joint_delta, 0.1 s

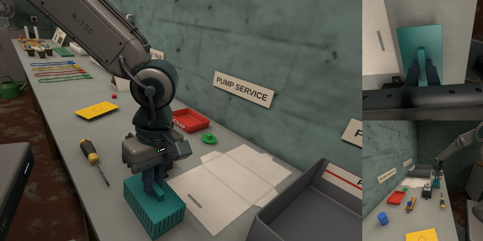R joints 10 20 -13 109 4 50 46, 490 -169 71, 1 -3 -100, -95 -32 0, 13. Torso joints 408. Base. Camera 403 -480 400, 35 82 -46, 93 -35 10

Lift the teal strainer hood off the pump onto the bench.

R484492495520482473518487 B500500500
